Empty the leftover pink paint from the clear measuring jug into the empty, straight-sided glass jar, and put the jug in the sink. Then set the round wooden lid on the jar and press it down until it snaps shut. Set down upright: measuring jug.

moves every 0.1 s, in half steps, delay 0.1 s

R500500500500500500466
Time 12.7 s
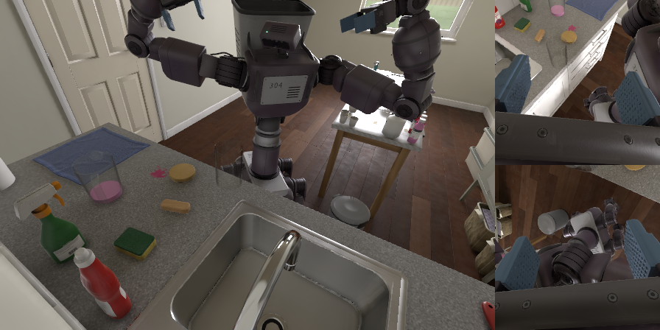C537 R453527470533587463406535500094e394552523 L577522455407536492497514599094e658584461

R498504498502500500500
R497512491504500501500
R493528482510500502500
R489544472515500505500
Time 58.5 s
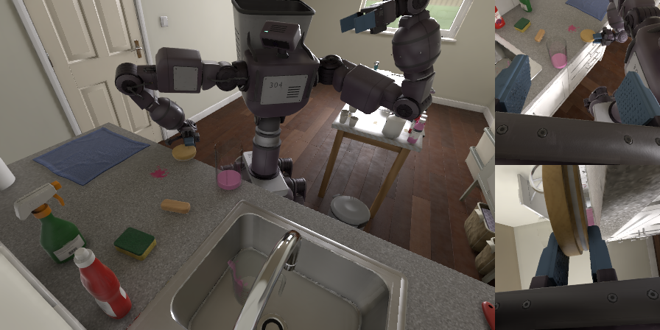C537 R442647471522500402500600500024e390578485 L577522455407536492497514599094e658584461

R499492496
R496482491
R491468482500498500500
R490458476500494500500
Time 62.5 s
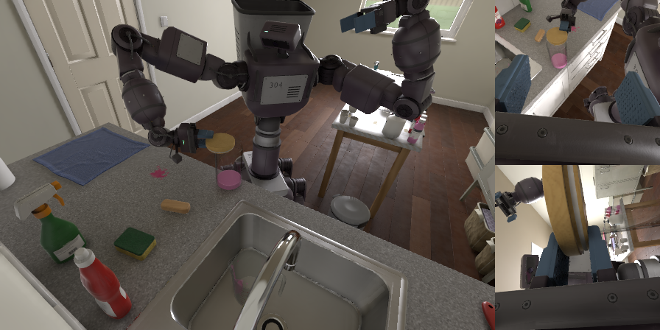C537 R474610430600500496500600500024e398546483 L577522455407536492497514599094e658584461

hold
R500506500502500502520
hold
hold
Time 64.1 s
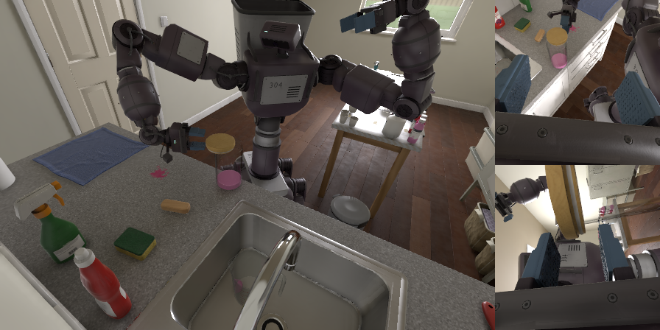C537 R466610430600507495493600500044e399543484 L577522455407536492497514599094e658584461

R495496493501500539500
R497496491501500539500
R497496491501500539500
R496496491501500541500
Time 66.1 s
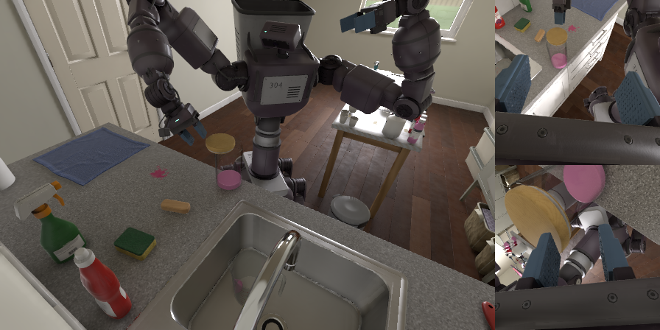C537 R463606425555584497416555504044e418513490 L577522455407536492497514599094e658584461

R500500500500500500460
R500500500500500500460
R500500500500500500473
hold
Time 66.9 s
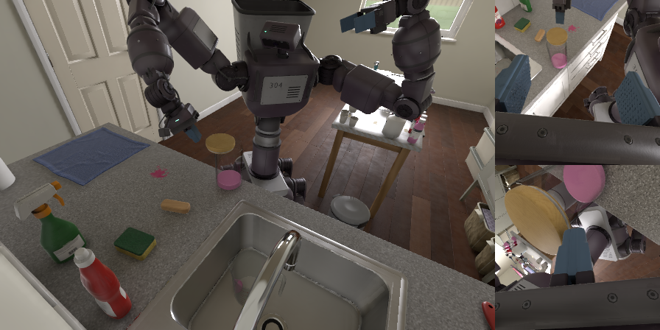C537 R463606425555584497416555504000e418513490 L577522455407536492497514599094e658584461

R524502500e486514498
R528500501500498500500e487514496
R528500501
R526500501
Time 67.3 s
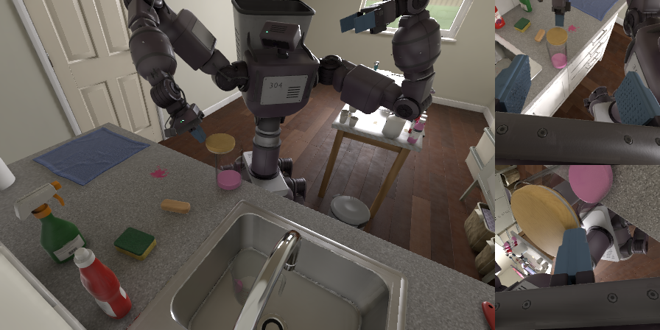C537 R467606425555584498416555503000e416515490 L577522455407536492497514599094e658584461

R524500500
R525500498
R525500498
R524500500
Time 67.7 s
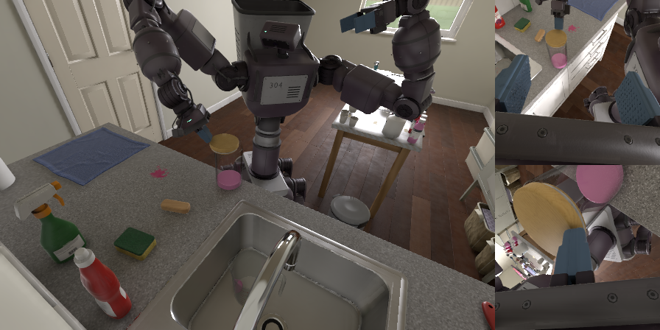C537 R473606425555584498416555503000e417515488 L577522455407536492497514599094e658584461

R522500500
R520500500
R512496500
R502488498
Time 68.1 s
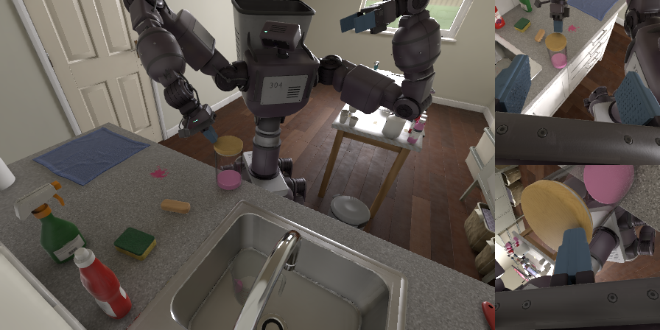C537 R477606425554584498416555503000e418515486 L577522455407536492497514599094e658584461

R506482499e492504509
R524480500e493506503
R543484500
R553490497500502500500
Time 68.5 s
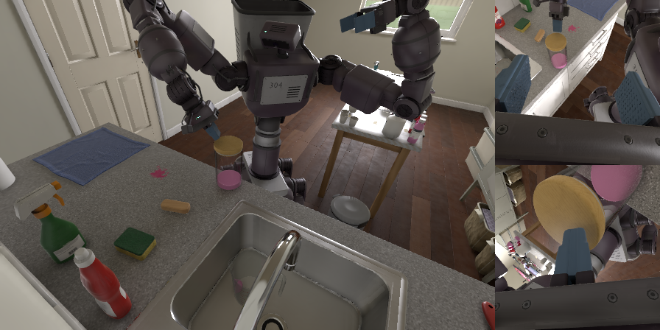C537 R479603425555584498416555503000e417515487 L577522455407536492497514599094e658584461

R549494499e506502479
R533496500e497510483
R516498499e494510491
hold
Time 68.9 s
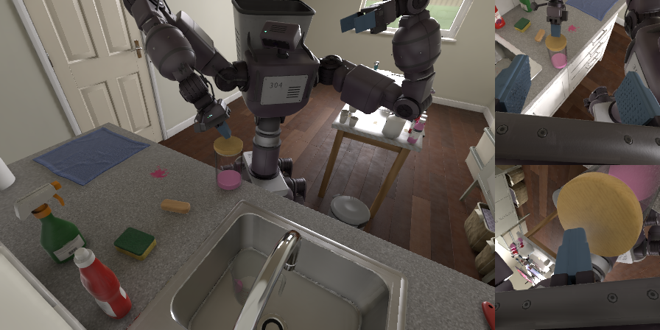C537 R489602424554584498416554504000e419515483 L577522455407536492497514599094e658584461

hold
hold
R500500502
hold
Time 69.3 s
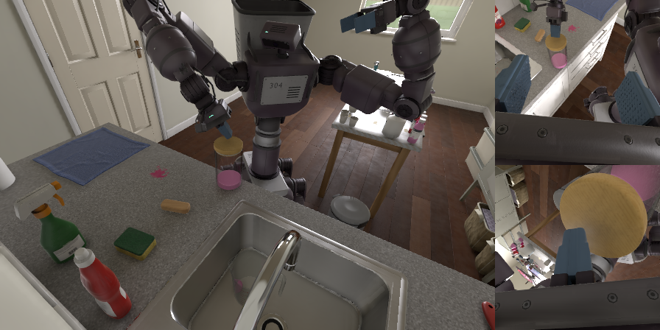C537 R489602424554584497416555504000e418516482 L577522455407536492497514599094e658584461

hold
R500508500
R500516500
R500522500
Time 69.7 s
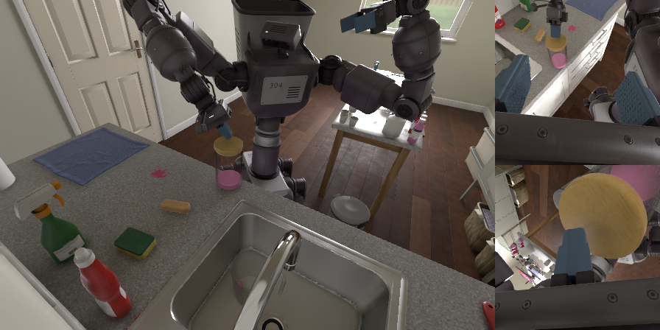C537 R489603424554584498416555504000e418516482 L577522455407536492497514599094e658584461

R500522498
R500522500
R500520500
R500518500
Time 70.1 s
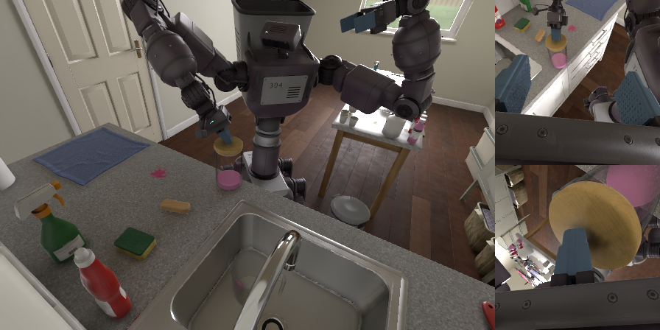C537 R489607424554584498416555504000e418518479 L577522455407536492497514599094e658584461

R498518500
R498524500
R498532500
R498536500
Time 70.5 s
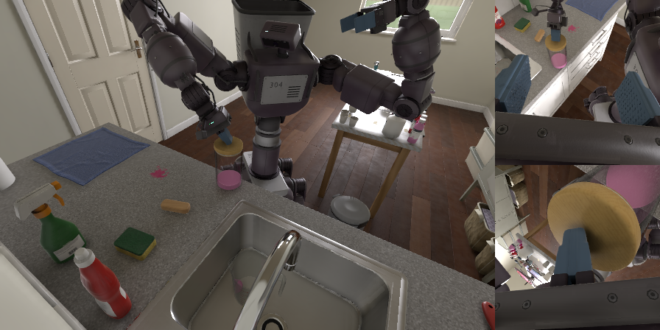C537 R489608424555584497417555504000e418519478 L577522456407536492497514599094e658584461

R498542500
hold
hold
R498532500
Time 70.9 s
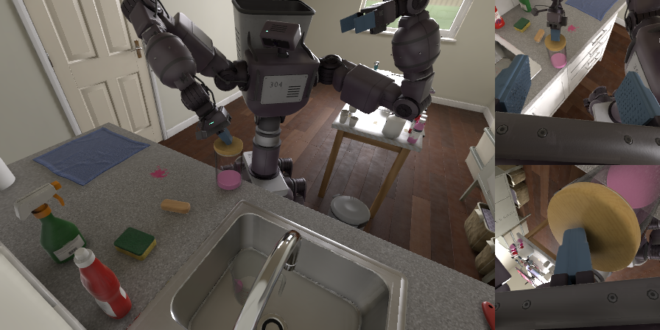C537 R489608424556583497417556503000e417519478 L578522456407536492497514599094e658584461

R498520500
R498498500
R500478500
R500464500
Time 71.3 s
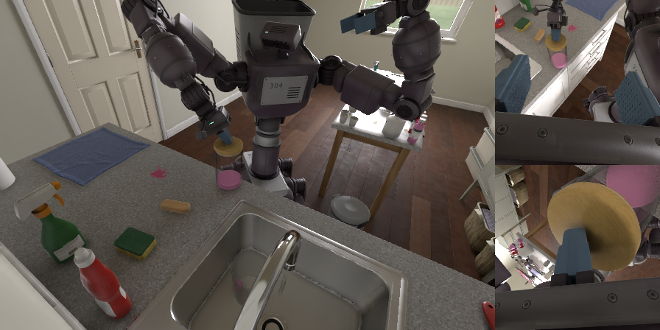C537 R489607424555584498417555504000e418519479 L577523455407536492497514599094e658584461

R502464502
R500482502
hold
R498502498
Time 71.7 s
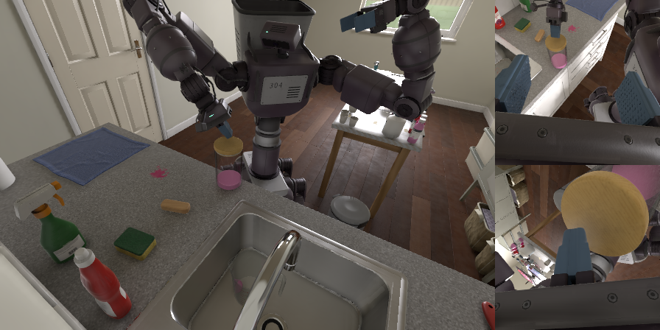C537 R489602424554584497416555504000e418516482 L577522456407536492497514599094e658583461

hold
R500498502500500500540
R500494500500500500540
R500486498500500500540
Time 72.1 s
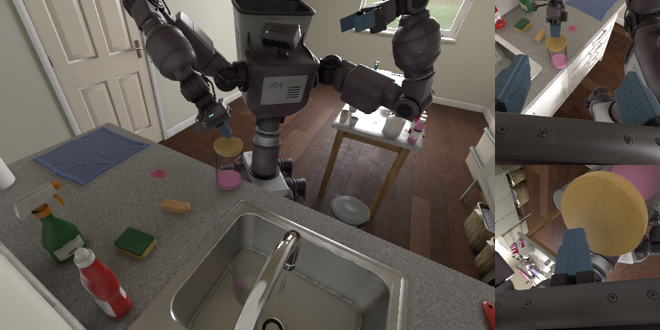C537 R489601424555584497416555504000e418516482 L577522456407536492497514599094e658583461

R498468500500500500540
R492452501500500500540e490496531
R473440501500500500540e478504545
R457438500500500500540e476504553
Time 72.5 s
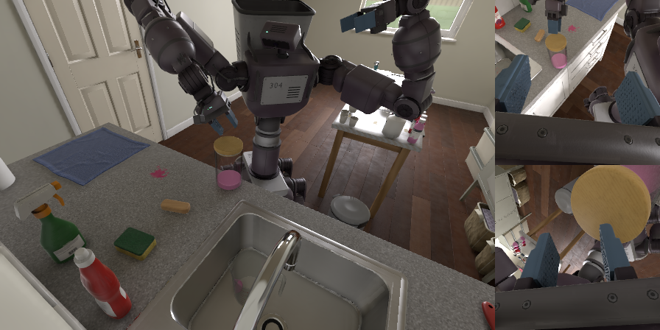C537 R488594424555584497416555504053e418515486 L577522455407536492497514599094e658584461

R451446501500500500533e479508549
R455458502e481512539
R467474500e486512524
R478486498
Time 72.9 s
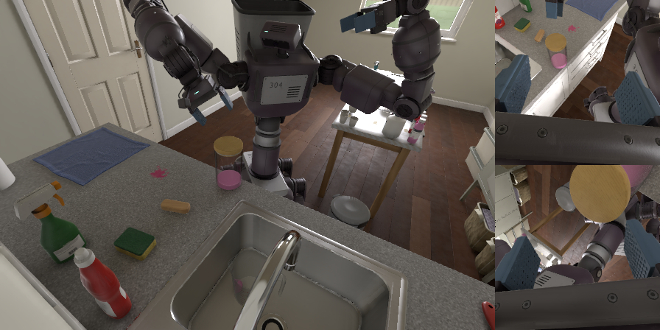C537 R479583425555584497417555504094e413516497 L577522455407536492497514599094e658584461

R490496500
hold
hold
hold
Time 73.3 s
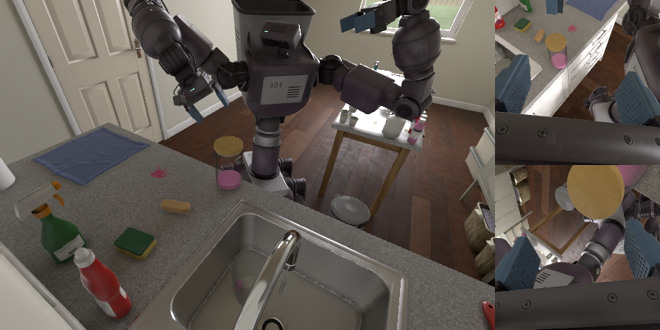C537 R477582425555584497416555504094e412517499 L577522455407536492497514599094e658584461

hold
hold
hold
hold
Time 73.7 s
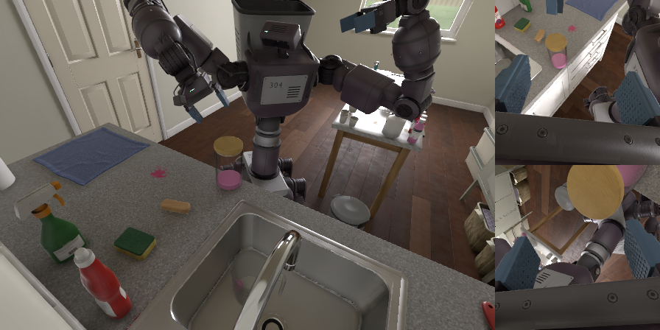C537 R477582425555584497416555504094e412517499 L577522455407536492497514599094e658584461

hold
hold
hold
hold
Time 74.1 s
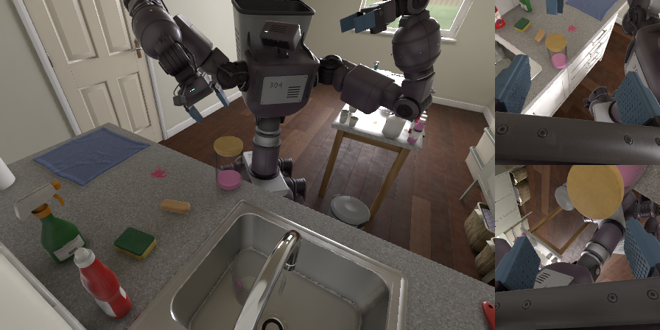C537 R477582425555584497416555504094e412517499 L577522455407536492497514599094e658584461

R500500500
hold
hold
hold
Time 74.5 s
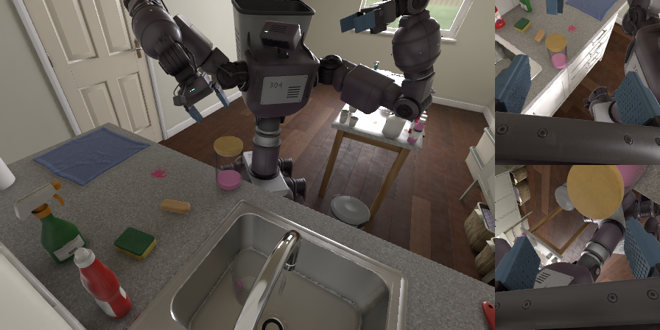C537 R477582425555584497416555504094e412517499 L577522455407536492497514599094e658584461

hold
hold
hold
hold
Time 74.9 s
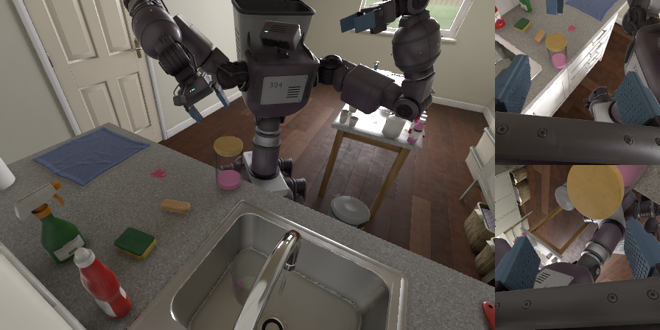C537 R477582425555584497416555504094e412517499 L577522455407536492497514599094e658584461

done
